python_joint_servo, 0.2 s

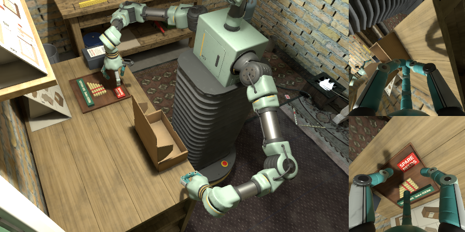R joints 76 51 -76 108 122 -118 72, 471 -269 922, 0 0 -100, 92 39 0, 67, tips 0 -42 146, 36 21 147, -36 21 147. L joints 28 65 -25 86 147 -108 -49, 422 371 893, -2 -71 -71, 2 71 -71, 0, tips 0 5 146, 7 -6 147, -7 -6 147. Torso joints 360. Base. Camera 732 675 1860, -35 -50 -79, -87 49 7
right.servo_j([1.330, 0.890, -1.330, 1.888, 2.130, -2.052, 1.264])
right.gripper.move(0.067)
right.move_thumb(0.000, -0.042, 0.146)
right.move_index(0.036, 0.021, 0.147)
right.move_middle(-0.036, 0.021, 0.147)
left.servo_j([0.489, 1.127, -0.428, 1.500, 2.559, -1.887, -0.854])
left.gripper.move(0.000)
left.move_thumb(0.000, 0.005, 0.146)
left.move_index(0.007, -0.006, 0.147)
left.move_middle(-0.007, -0.006, 0.147)
torso.move(0.360)
base.move(0.000, 0.000, 0.000)

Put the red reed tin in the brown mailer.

right.servo_j([1.281, 0.864, -1.341, 1.826, 2.039, -1.978, 1.495])
right.move_thumb(0.000, -0.041, 0.146)
left.servo_j([0.487, 1.126, -0.427, 1.498, 2.558, -1.886, -0.858])
left.move_thumb(0.000, 0.002, 0.145)
left.move_index(0.003, -0.003, 0.145)
left.move_middle(-0.001, -0.003, 0.144)
torso.move(0.361)
